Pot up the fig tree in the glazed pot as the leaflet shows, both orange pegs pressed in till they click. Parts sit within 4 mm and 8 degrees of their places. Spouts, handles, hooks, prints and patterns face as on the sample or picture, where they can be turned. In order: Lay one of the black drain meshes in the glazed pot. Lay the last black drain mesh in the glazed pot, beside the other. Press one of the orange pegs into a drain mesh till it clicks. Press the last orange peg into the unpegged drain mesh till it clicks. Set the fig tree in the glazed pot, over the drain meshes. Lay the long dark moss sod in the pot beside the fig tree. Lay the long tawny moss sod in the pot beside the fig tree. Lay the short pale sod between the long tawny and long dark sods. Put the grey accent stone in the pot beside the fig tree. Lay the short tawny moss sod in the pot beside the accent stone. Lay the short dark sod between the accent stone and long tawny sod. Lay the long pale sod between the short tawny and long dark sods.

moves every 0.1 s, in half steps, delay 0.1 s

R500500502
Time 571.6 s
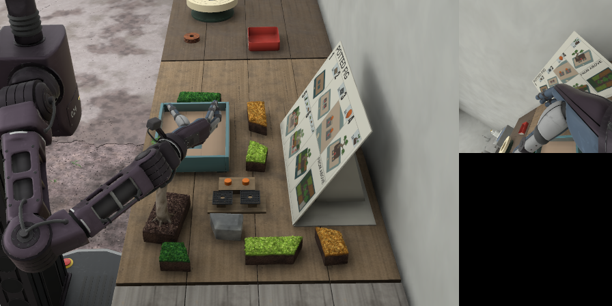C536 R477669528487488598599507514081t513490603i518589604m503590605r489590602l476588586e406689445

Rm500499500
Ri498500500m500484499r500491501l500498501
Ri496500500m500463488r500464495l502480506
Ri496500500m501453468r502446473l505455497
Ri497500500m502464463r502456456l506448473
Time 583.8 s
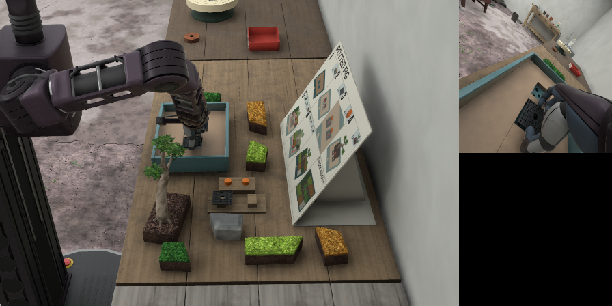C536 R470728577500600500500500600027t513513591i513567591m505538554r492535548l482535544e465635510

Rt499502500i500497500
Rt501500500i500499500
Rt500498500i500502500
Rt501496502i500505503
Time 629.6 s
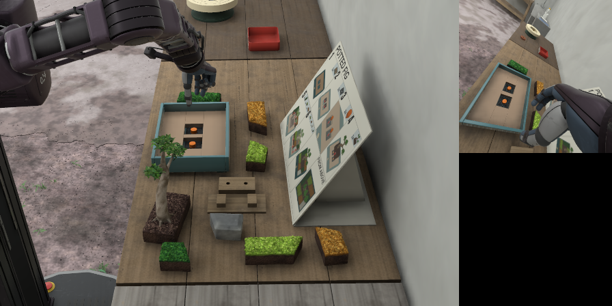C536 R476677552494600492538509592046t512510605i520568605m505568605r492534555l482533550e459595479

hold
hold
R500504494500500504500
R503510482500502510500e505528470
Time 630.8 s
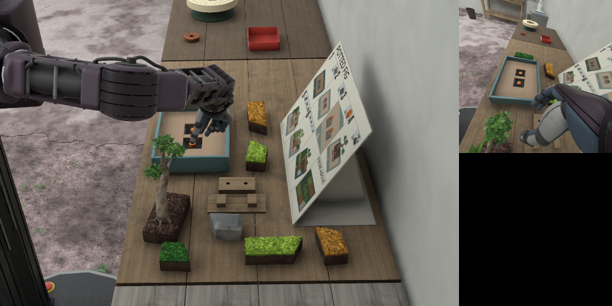C536 R479690526456590496540524588046t512510605i520568605m505568605r492534555l482533550e457619457

R467556423503490534500
R459556429503486532500
R460552439501486526500
R464542451499488522500
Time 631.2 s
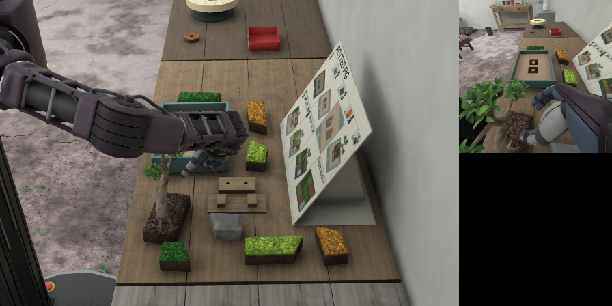C536 R474699512437578496530529591046t512510605i520568605m505568605r492534555l482533550e453632451

R473530467499492516500e496518500
R483518481498494510500
R492508492
R496504498
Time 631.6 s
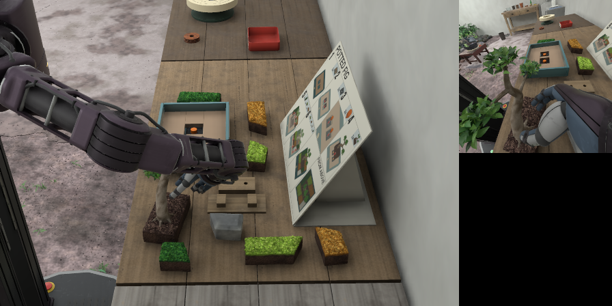C536 R467707502427567491519533593046t512510605i520568605m505568605r492534555l482533550e452636450

R498500500500500500500
hold
hold
hold
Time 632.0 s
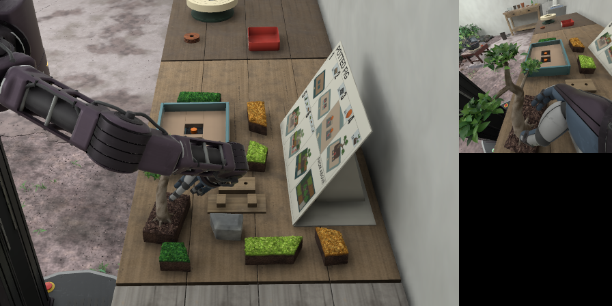C536 R467708502426567491518533593046t512510605i520568605m505568605r492534555l482533550e452637450

R494502500
R488506500
R482512499
R478516497
R472520497
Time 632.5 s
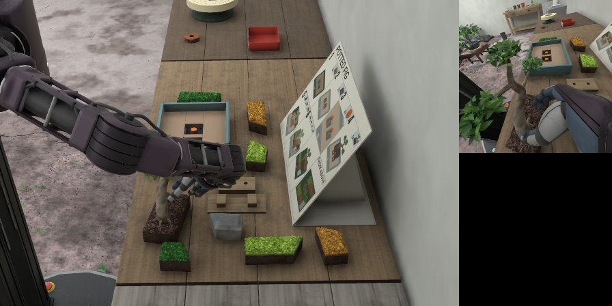C536 R465709502426567491518533593046t512510605i520568605m505568605r492534555l482533550e451637449

R470522497
R476520499
R482516499
R486510501
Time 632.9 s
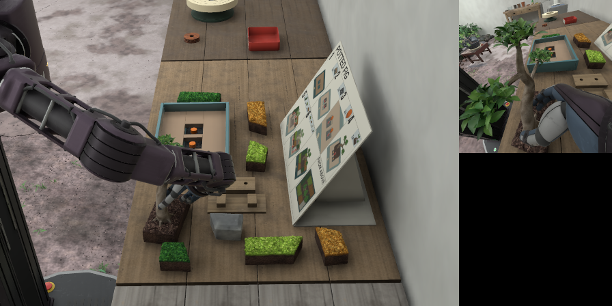C536 R460713501426567491518533593046t512510605i520568605m505568605r492534555l482533550e449639447

R490504500
hold
hold
hold
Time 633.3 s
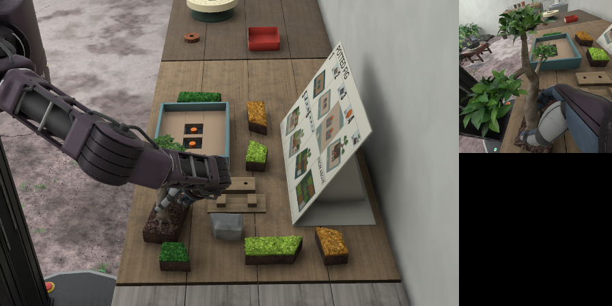C536 R458715500426567491518533593046t512510605i520568605m505568605r492534555l482533550e449640447

Rt500507500i499495500m500495500
hold
Ri500495500m500495500
Rt500505500i500495500m500495500
Rt500504500i500496500m500495500
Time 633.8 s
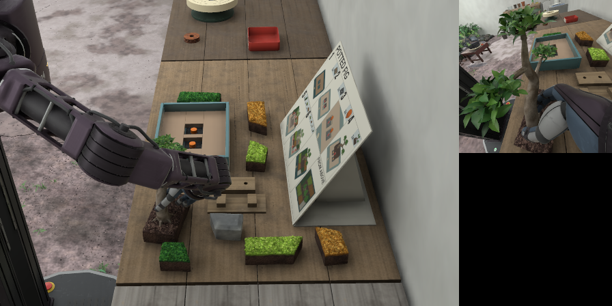C536 R458715500426567491518533593035t512516605i520564605m505564605r492534555l482533550e449640447

Rt500504500i500496500m500495500
Rt500505500i500496500m500495500
Rt500505500i500496500m500495500
Rt500505500i500496500m500495500
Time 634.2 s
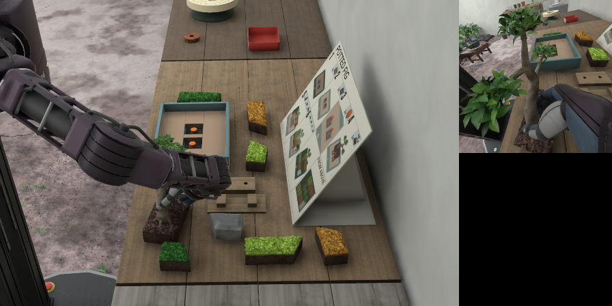C536 R458715500426567491518533593024t513521605i520558605m505557605r492534555l482533550e449640447

Rt500500499i500496500m500495500
Rt500505499i500498500m500498499
Rt501514496i499495498m500495497r500500498l501500499
R498500500t502521494i499493498m499493496l501500498
Rt501519494i499493498m499492497r500500497
Ri499492498m499491497l501500498
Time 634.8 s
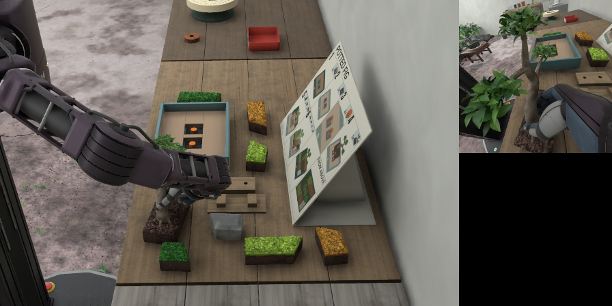C536 R458715500426567491518533593019t513524604i520556605m505555605r492534554l482533549e449640447

Ri499491497m500490496r500500498l500500498
Rr500500498
Rt501518494r500500498l500500498
Rm499490496r500500498
Rr500500498l500501498
R498496502r499500498
R500492502r499501498
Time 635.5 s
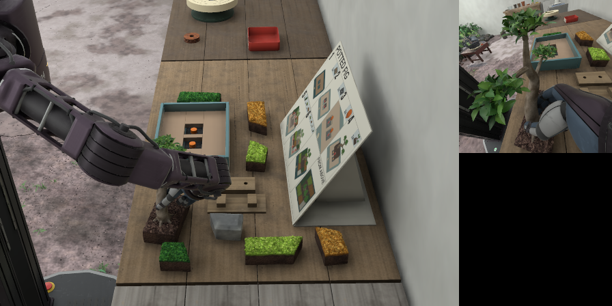C536 R458715500426567491518533593017t513525604i520555605m505554605r492533550l482533545e449640447

R500484502
R498476502500502500500t502519493i499490497m500489495l500501499
R498470500500506500500
R498466498500512500500e491476480
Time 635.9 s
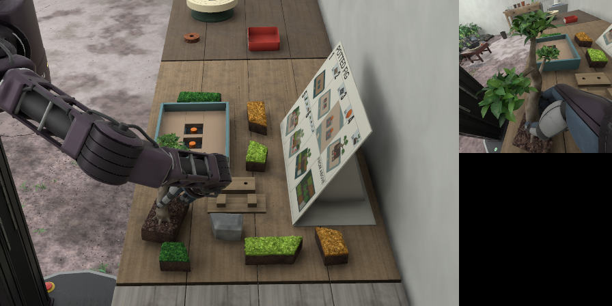C536 R459713500426567491518533593017t513526604i520556605m505554605r491534548l482534544e448639446

R500466494502520500500t501518494r500501499
R500468492502526500500
R500470490500534500500
R500472488500538500500
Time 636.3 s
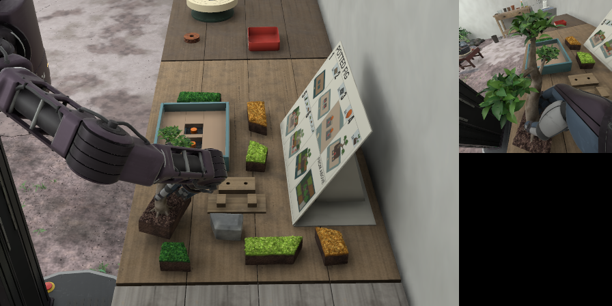C536 R459707499426567500530533590017t513526604i520556605m505554605r491535547l482535543e445635440

R500472488502540500500
R500472488502540500500
R500472488502538498500
R497472486500538498500e455478464
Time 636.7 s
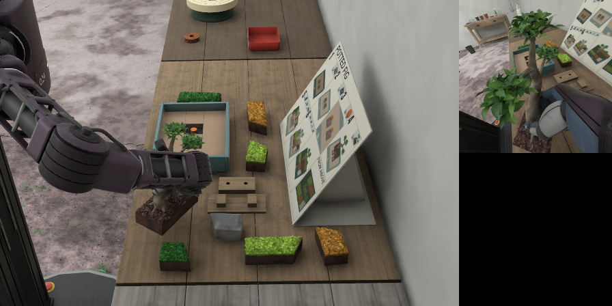C536 R459702497428567520553533578017t513526604i520556605m505554605r491535547l482535543e437631432

R497472486500538500500e451478464
R498472488502540500500e453480468
R498472488502540498500e445492468
R498474488500538498500e443500470
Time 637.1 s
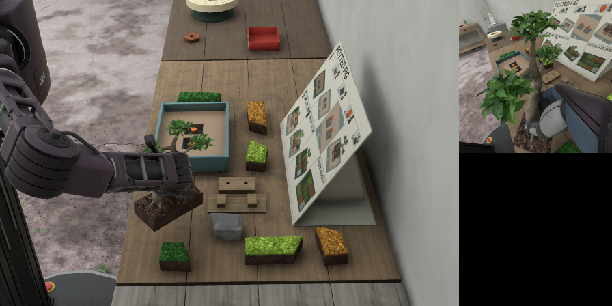C536 R459697495436567537570532564017t513526604i520556605m505554605r491535547l482535543e427627425

R498474490500534498500e451496476
R498478492500530500500e459494482
R498484496502522500500
R498490498502514500500
